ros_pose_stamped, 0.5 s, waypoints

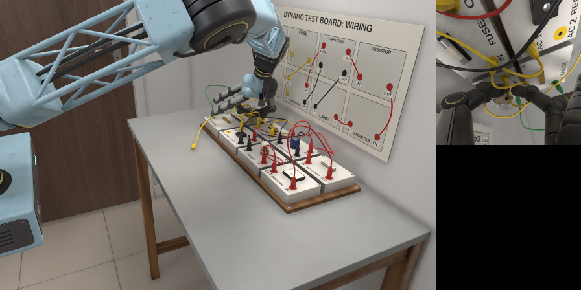R 846 250 73, 6 41 -91, -87 47 15, 9, tips 0 -18 158, 30 125 157, 0 15 160, -30 124 157. Camera 241 -652 503, 42 79 -46, 89 -46 0
pose: {position: {x: 0.8461, y: 0.2498, z: 0.0727}, orientation: {x: -0.489, y: 0.846, z: 0.166, w: 0.131}}
gripper: {position: 0.0090}
thumb: {thumb_x: 0.0000, thumb_y: -0.0175, thumb_z: 0.1581}
index: {index_x: 0.0303, index_y: 0.1249, index_z: 0.1567}
middle: {middle_x: 0.0000, middle_y: 0.0147, middle_z: 0.1603}
ring: {ring_x: -0.0303, ring_y: 0.1245, ring_z: 0.1567}

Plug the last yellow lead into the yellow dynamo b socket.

pose: {position: {x: 0.8459, y: 0.2499, z: 0.0726}, orientation: {x: -0.489, y: 0.846, z: 0.166, w: 0.131}}
gripper: {position: 0.0025}
thumb: {thumb_x: 0.0000, thumb_y: -0.0195, thumb_z: 0.1581}
index: {index_x: 0.0303, index_y: 0.1254, index_z: 0.1567}
middle: {middle_x: 0.0000, middle_y: 0.0055, middle_z: 0.1603}
ring: {ring_x: -0.0303, ring_y: 0.1243, ring_z: 0.1569}
